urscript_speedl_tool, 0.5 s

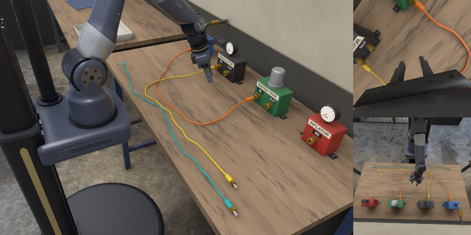R 142 576 1021, 35 94 -1, -6 1 -100, 40. Base. Camera 673, 1 61 79, 100 -2 0

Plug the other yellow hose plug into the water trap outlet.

speedl(in_tool([0.023, 0.236, 0.017, -0.18, 0.02, 0.48]), a=5)
rq_move(162)
set_base([0.000, 0.000, 0.000])
